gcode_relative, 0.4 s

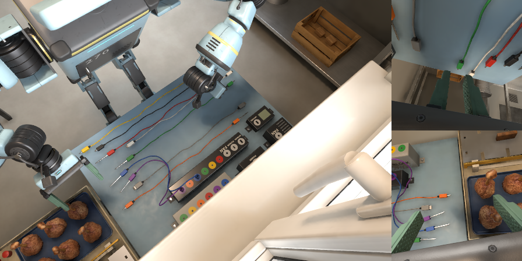R 476 -335 194, 57 6 -82, 10 -99 0, 110. L 424 263 88, -1 61 -80, -100 -4 -2, 22. Base. Camera 780 -191 991, -28 27 -92, 64 77 3

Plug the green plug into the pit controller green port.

T2 G91 G1 X-12.6 Y28.9 Z-38.4 A5.5 B1.5 C-0.9 S21.7
